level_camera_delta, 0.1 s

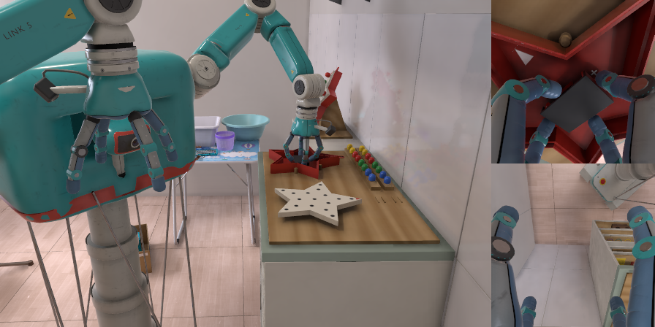R -161 189 488, 0 100 0, 69 0 72, 126, tips 0 -73 123, 72 0 123, 0 72 123, -72 0 123. L 163 404 1099, -5 100 2, -2 1 -100, 63, tips 0 38 123, 24 0 120, 0 -38 123, -32 0 122. Base. Camera 436, -1 36 93, 100 2 0

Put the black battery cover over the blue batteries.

R500500500 L500488497500500500509t500503500i513500502m500494500r492500500 B500500500
